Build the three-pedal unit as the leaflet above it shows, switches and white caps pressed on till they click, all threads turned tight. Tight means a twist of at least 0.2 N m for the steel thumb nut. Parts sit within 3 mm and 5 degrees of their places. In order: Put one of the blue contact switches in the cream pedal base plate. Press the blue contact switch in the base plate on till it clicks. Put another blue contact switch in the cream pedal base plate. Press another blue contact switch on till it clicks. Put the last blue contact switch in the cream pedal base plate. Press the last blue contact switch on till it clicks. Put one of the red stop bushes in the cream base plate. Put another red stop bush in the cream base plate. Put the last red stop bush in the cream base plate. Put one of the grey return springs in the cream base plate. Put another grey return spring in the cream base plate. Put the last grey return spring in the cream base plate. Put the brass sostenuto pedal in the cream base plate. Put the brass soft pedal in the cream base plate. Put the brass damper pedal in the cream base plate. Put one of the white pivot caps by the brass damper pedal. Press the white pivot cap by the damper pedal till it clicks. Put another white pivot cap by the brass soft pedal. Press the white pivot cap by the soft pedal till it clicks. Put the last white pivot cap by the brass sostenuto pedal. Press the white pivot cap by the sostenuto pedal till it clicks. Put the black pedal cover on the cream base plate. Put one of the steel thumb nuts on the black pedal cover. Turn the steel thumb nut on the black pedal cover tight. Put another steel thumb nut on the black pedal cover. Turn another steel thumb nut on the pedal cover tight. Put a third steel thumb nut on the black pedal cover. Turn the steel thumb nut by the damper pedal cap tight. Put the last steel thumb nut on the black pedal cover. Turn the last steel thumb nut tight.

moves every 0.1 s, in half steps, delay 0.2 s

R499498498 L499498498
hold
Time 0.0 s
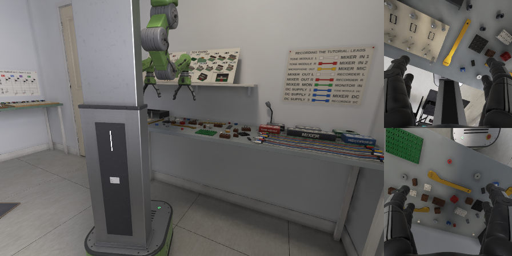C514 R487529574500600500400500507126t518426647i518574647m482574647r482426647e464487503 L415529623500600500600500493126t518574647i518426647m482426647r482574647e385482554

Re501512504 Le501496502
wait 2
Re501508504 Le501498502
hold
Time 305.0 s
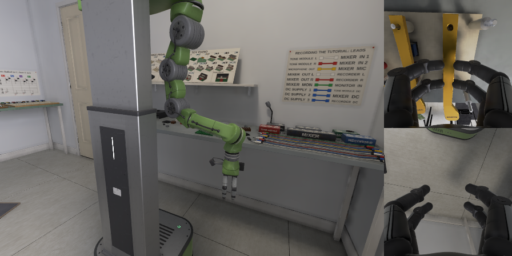C514 R543615421500600500522500597060t518462647i518538647m482538647r482462647e483531464 L394573627500600500590500456013t519515629i518486630m482487630r482515630e401500551

L502498496
L502500499
L500506500
L501510497
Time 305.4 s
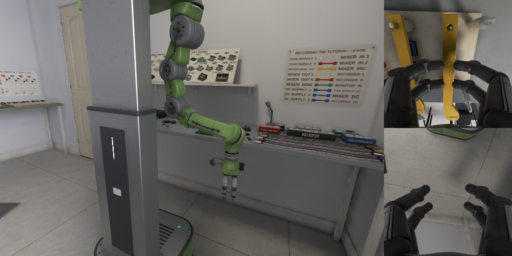C514 R543615421500600500522500597060t518462647i518538647m482538647r482462647e483531464 L395573627500600500590500456013t519515629i518486630m482487630r482515630e401500550

L501510497
L501508497
L501504497
hold
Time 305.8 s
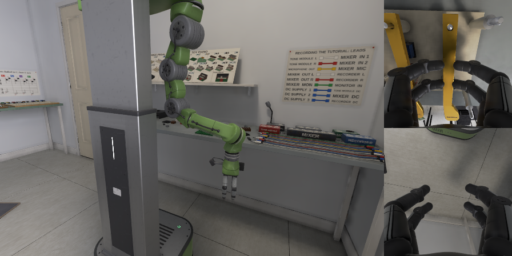C514 R543615421500600500522500598060t518462647i518538647m482538647r482462647e483531464 L395575627500600500590500456013t519515629i518486630m482487630r482515630e401501551

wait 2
Lt500493496i500512494m500515490r500485491
Lt500499500i500501500m500501500r500499500
Lt500501500i500499500m500499500r500501500
Lt500502500i500498500m500498500r500501500
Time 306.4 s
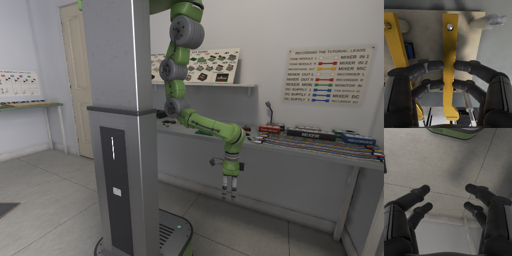C514 R543615421500600500522500597060t518462647i518538647m482538647r482462647e483531464 L395576627500600500590500456013t519515630i518486630m482487630r482515630e401501551

Lt500502499i500498499m500498499r500502499
L501500497t500503500i500497500m500497500r500503500
Li500496500m500496500
hold
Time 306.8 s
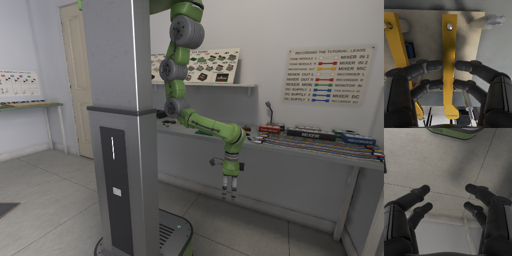C514 R543615421500600500522500597060t518462647i518538647m482538647r482462647e483531464 L395576627500600500590500456017t519518629i518484630m482484630r482517630e401501551

hold
L499498498t500500501
L499494498
L499488498
L501482497
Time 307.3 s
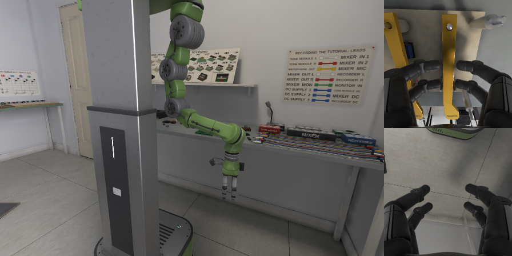C514 R543615421500600500522500598060t518462647i518538647m482538647r482462647e483531464 L395576627500600500590500456022t519519630i518481630m482481630r482519631e401501551

L501478497
L501476497
L499476498
L500466500
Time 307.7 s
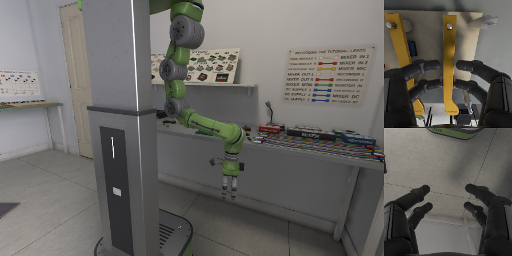C514 R543615421500600500522500598060t518462647i518538647m482538647r482462647e483531464 L395573627500600500590500456022t519519631i518481630m482481630r482519631e401500551

Re500502500 L500452500e500474500
L501450497
L501462497
L501478497
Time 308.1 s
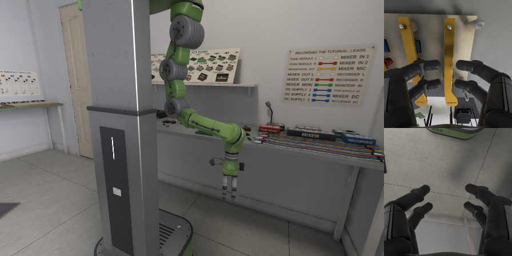C514 R543615421500600500522500597060t518462647i518538647m482538647r482462647e483532464 L395566627500600500590500456022t519519631i518481630m482481630r482519631e401497550

hold
hold
hold
hold
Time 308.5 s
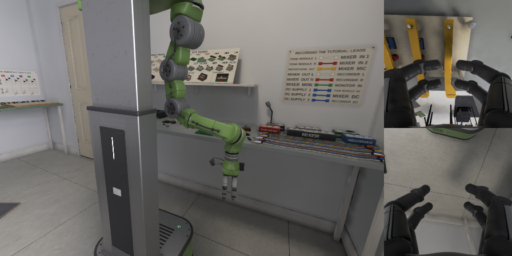C514 R543615421500600500522500597060t518462647i518538647m482538647r482462647e483532464 L395560627500600500590500456022t519519631i518481630m482481630r482519631e401494550

Lt500501500i500499501m500499501
Lt500507506i500494506m500493506r500506506
Lt500518513i500477515m500477515r500523515
Lt500537516i500458516m500458516r500542516
Lt500542510i500454509m500454509r500546509
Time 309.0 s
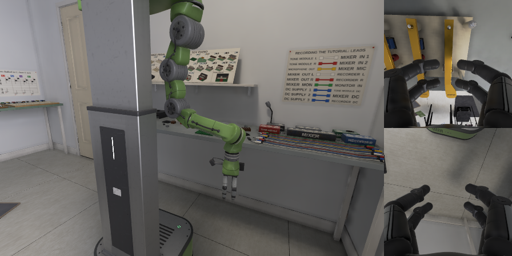C514 R543615421500600500522500597060t518462647i518538647m482538647r482462647e483532464 L395560627500600500590500456030t519523634i518477634m482477634r482523634e401494550

Lt500534503
Lt500519498i500484498m500484498r500516498
hold
hold
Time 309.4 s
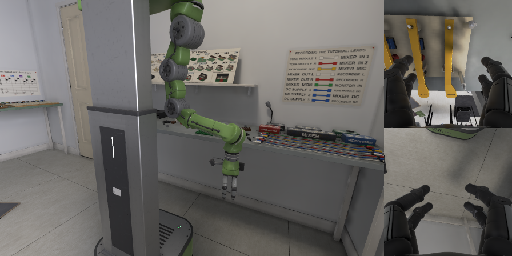C514 R543615421500600500522500597060t518462647i518538647m482538647r482462647e483532464 L395560627500600500590500456123t519569648i518430647m482429647r482570647e401494550

L508498494502502499500t500495500i500503500m500503500r500498500
L521498488502504499500t500487500i500509500m500509500r500492500
L540498477503506498500t500487500i500512500m500512500r500488500
L558500465505508497500t500491500i500511500m500512500r500489500
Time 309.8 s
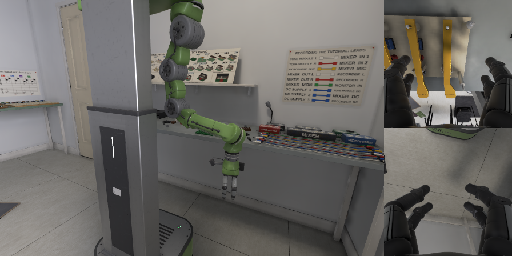C514 R543615421500600500522500597060t518462647i518538647m482538647r482462647e483532464 L395560627500600500589500455126t519572646i518427647m482427646r482573647e401495550

L575500457508510497500t500494500i500511500m500511500r500489500
L588500452509512496500i500511500m500512500r500489500
L595502448508512494500t500496500i500511500m500512500r500489500
L597502446507512493500t500495500i500511500m500512500r500489500
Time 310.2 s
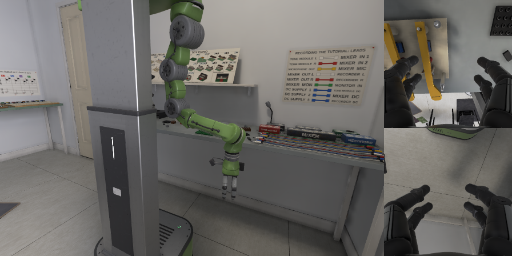C514 R543615421500600500522500597060t518462647i518538647m482538647r482462647e483532464 L409561619502600505586501449098t519557647i518443647m482443647r482557647e405498540

L595502448507514493500t500493500i500511500m500512500r500489500
L593502449507514493500t500492500i500512500m500512500r500489500
L593504449507514493500t500491500i500512500m500512500r500489500
L595502448507514493500t500491500i500512500m500512500r500488500
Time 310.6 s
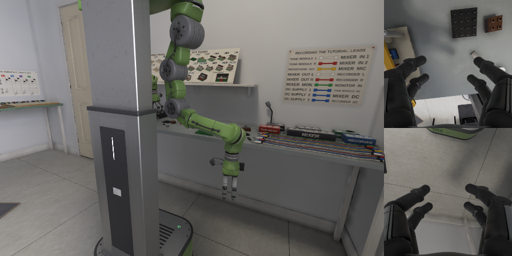C514 R543615421500600500522500598060t518462647i518538647m482538647r482462647e483532464 L430561608507599511581501441078t519550647i518456647m482458647r482544647e410503527

L594502446507512493500t500491500i500512500m500512500r500488500
L592502447506512491500t500490500i500512500m500512500r500487500
L593504449506514491500t500488500i500511500m500505500r500488500e506508469
L593502449506514491500t500488500i500506500m500505500r500494500e506506474
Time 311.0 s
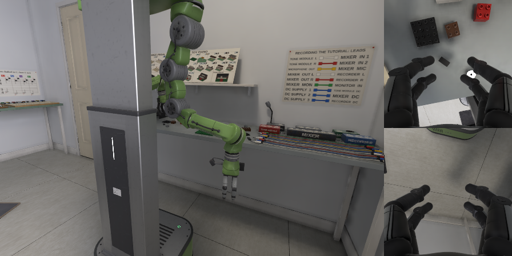C514 R543615421500600500522500598060t518462647i518538647m482538647r482462647e483532464 L451562597513598516575501434053t519539647i518471647m482472647r482530647e412506517

L593502449508514490500t500488500i500504500m500504500r500495500e506506477
L592502447508514490500t500497499i500506498m500506498r500494498
L592502447506514491500t500489496i500520493m500520493r500480493
L593502449506514491500t500496500i500501500m500501500r500500499
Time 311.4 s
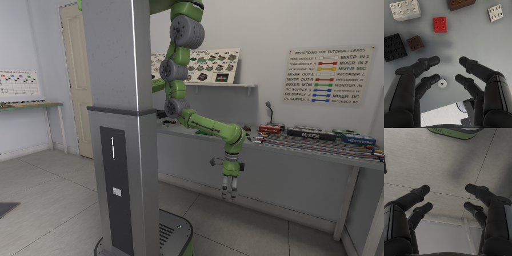C514 R543615421500600500522500597060t518462647i518538647m482538647r482462647e483532464 L471562586520596519567501426029t519524647i518479647m482479647r482521647e414508511

L594502450506514491500t500492498i500508497m500509497r500491497
L593502449505514489500t500501502i500490503m500491503r500510503
L593502449505512489500m500493502
L593502449507512488500
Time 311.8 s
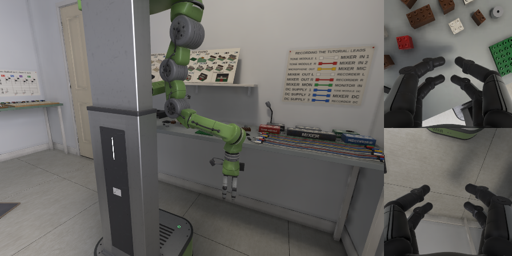C514 R543615421500600500522500598060t518462647i518538647m482538647r482462647e483532464 L491563574527594521560501420013t519517645i518488644m482488644r482512644e417510509

L593502449507514488500
L592502450505514489500
L593502449505514489500
L593502449505514489500
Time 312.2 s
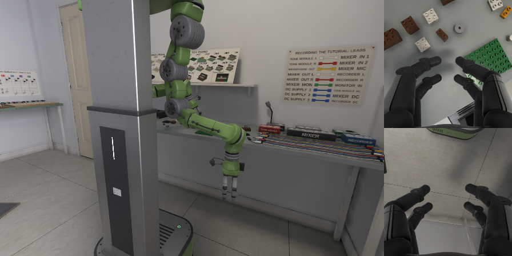C514 R543615421500600500522500598060t518462647i518538647m482538647r482462647e483532464 L512563563536591522552500414023t519520646i518481646m482481646r482520646e422512509

L593502451505514489500
L593502451505514489500
L590502451505514489500
L587502453504514488500
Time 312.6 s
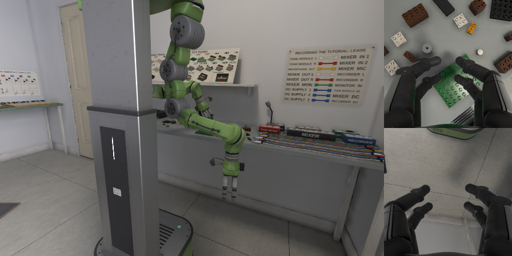C514 R543615421500600500522500598060t518462647i518538647m482538647r482462647e483532464 L530564553543588522544500410023t519520646i518480646m482480646r482520646e432512510

L580502458502512489500
L569504463503510491500
L548512475503508493500
L525518488
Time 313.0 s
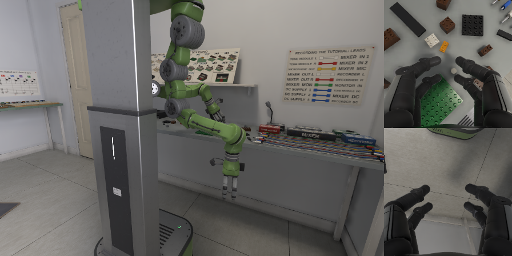C514 R543615421500600500522500598060t518462647i518538647m482538647r482462647e483532464 L551565541552584519535500406023t519520646i518480646m482480646r482520646e443511509

L508520497501502497500
L500516500
hold
hold
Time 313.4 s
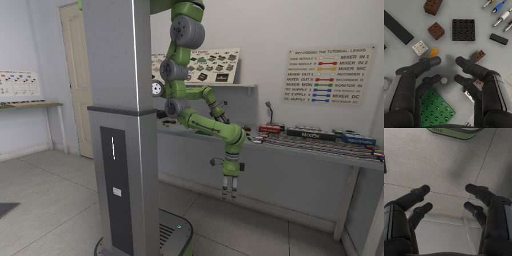C514 R543615421500600500522500597060t518462647i518538647m482538647r482462647e483532464 L556569538554582518532500405023t519520646i518480646m482480646r482520646e448511509

hold
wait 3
L496500501
L494500502
hold
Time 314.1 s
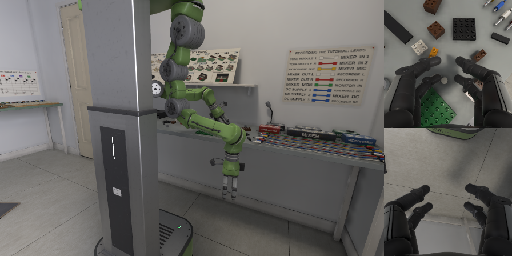C514 R543615421500600500522500597060t518462647i518538647m482538647r482462647e483532464 L556570539554582518532500405023t519520646i518480646m482480646r482520646e448511509

hold
hold
L492504503
L485510506
L486526505
